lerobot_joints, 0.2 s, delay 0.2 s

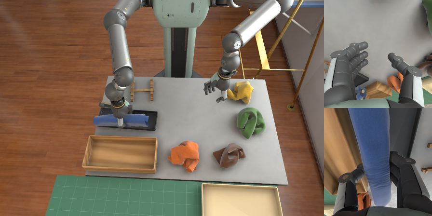R joints 108 12 -136 44 -73 42 -56, 706 -261 876, 0 0 -100, -100 5 0, 18, tips 0 -22 145, 23 14 147, 0 14 147, -23 13 146. L joints 121 33 -121 97 -66 27 9, 567 174 906, 1 -13 -99, 82 57 -7, 45, tips 0 32 145, 23 -30 147, 0 -30 147, -23 -31 147. Torso joints 608. Base. Camera 1269 -16 1870, -54 -6 -84, -5 100 -4
{"right_j1.pos": 108.3, "right_j2.pos": 11.8, "right_j3.pos": -136.0, "right_j4.pos": 43.7, "right_j5.pos": -72.8, "right_j6.pos": 42.3, "right_j7.pos": -56.1, "right_grip.pos": 14, "right_thumb_x.pos": 0.0, "right_thumb_y.pos": -22.3, "right_thumb_z.pos": 145.2, "right_index_x.pos": 23.0, "right_index_y.pos": 13.8, "right_index_z.pos": 146.9, "right_middle_x.pos": 0.0, "right_middle_y.pos": 13.6, "right_middle_z.pos": 147.0, "right_ring_x.pos": -23.0, "right_ring_y.pos": 13.4, "right_ring_z.pos": 146.4, "left_j1.pos": 121.3, "left_j2.pos": 32.9, "left_j3.pos": -121.4, "left_j4.pos": 96.9, "left_j5.pos": -66.0, "left_j6.pos": 27.0, "left_j7.pos": 8.9, "left_grip.pos": 36, "left_thumb_x.pos": 0.0, "left_thumb_y.pos": 32.2, "left_thumb_z.pos": 144.9, "left_index_x.pos": 23.0, "left_index_y.pos": -30.2, "left_index_z.pos": 146.8, "left_middle_x.pos": 0.0, "left_middle_y.pos": -30.3, "left_middle_z.pos": 146.6, "left_ring_x.pos": -23.0, "left_ring_y.pos": -30.7, "left_ring_z.pos": 147.0, "t1.pos": 607.8, "forward.pos": 0.0, "left.pos": 0.0, "turn_left.pos": 0.0}

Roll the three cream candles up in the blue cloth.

{"right_j1.pos": 109.2, "right_j2.pos": 12.9, "right_j3.pos": -133.5, "right_j4.pos": 47.2, "right_j5.pos": -73.3, "right_j6.pos": 39.6, "right_j7.pos": -54.1, "right_grip.pos": 12, "right_thumb_x.pos": 0.0, "right_thumb_y.pos": -20.9, "right_thumb_z.pos": 145.4, "right_index_x.pos": 23.0, "right_index_y.pos": 13.1, "right_index_z.pos": 145.9, "right_middle_x.pos": 0.0, "right_middle_y.pos": 12.4, "right_middle_z.pos": 146.6, "right_ring_x.pos": -23.0, "right_ring_y.pos": 12.3, "right_ring_z.pos": 146.1, "left_j1.pos": 121.5, "left_j2.pos": 33.5, "left_j3.pos": -121.3, "left_j4.pos": 97.6, "left_j5.pos": -66.8, "left_j6.pos": 26.9, "left_j7.pos": 10.6, "left_grip.pos": 36, "left_thumb_x.pos": 0.0, "left_thumb_y.pos": 31.5, "left_thumb_z.pos": 144.8, "left_index_x.pos": 23.0, "left_index_y.pos": -29.7, "left_index_z.pos": 146.8, "left_middle_x.pos": 0.0, "left_middle_y.pos": -30.3, "left_middle_z.pos": 146.5, "left_ring_x.pos": -23.0, "left_ring_y.pos": -30.2, "left_ring_z.pos": 147.0, "t1.pos": 607.9, "forward.pos": 0.0, "left.pos": 0.0, "turn_left.pos": 0.0}
